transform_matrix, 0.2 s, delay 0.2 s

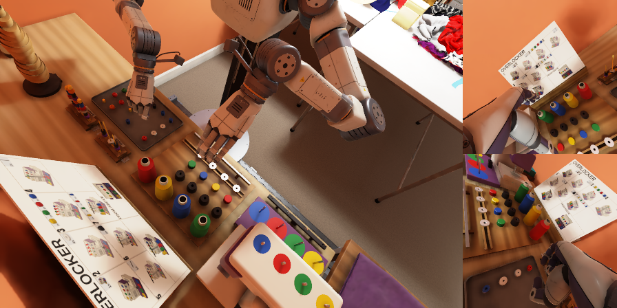R 491 -5 875, 0 0 -100, 77 64 0, 15, tips 17 26 106, 17 68 107, 6 43 74, -10 41 66, -21 39 59. L 501 291 1073, 0 0 -100, -100 0 0, 96, tips 15 12 123, 21 -106 124, 4 -106 125, -13 -107 122, -28 -104 102. Base. Camera 790 448 1550, -50 -19 -85, -65 73 22
right matrix: -0.638 0.770 0.003 0.491 0.770 0.638 0.001 -0.005 -0.001 0.003 -1.000 0.875; gripper: 0.015; thumb: 0.017 0.026 0.106; index: 0.017 0.068 0.107; middle: 0.006 0.043 0.074; ring: -0.010 0.041 0.066; little: -0.021 0.039 0.059
left matrix: 0.001 -1.000 -0.001 0.501 -1.000 -0.001 0.000 0.291 0.000 0.001 -1.000 1.073; gripper: 0.096; thumb: 0.015 0.012 0.123; index: 0.021 -0.106 0.124; middle: 0.004 -0.106 0.125; ring: -0.013 -0.107 0.122; little: -0.028 -0.104 0.102
base: 0.000 0.000 0.000

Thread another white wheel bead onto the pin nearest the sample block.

right matrix: -0.639 0.769 0.001 0.449 0.769 0.639 0.001 0.009 0.000 0.002 -1.000 0.808; index: 0.017 0.068 0.108; ring: -0.010 0.041 0.065
left matrix: 0.001 -1.000 -0.001 0.500 -1.000 -0.001 0.000 0.290 0.000 0.001 -1.000 1.074
